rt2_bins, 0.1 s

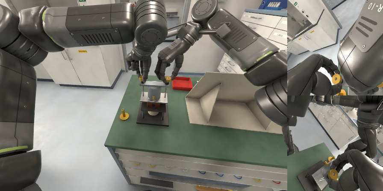R 491 50 234, 0 1 -100, -57 82 1, 20, tips 16 29 124, 24 64 125, 6 64 125, -10 43 56, -22 42 51. L 472 148 235, 1 0 -100, -78 -62 -1, 20, tips 14 -29 124, 24 -64 125, 6 -65 124, -10 -43 56, -22 -42 51. Base. Head 18 37. Camera 117 26 463, 71 24 -66, 30 -95 -3

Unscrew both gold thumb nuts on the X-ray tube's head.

0 128 128 128 128 128 123 237 130 119 130 129 132 130 128 132 130 128 128 128 128 128 128 128 128 128 128 128 123 237 126 137 130 129 124 130 128 126 129 128 128 128 128 128 128 128 128 128 128 128
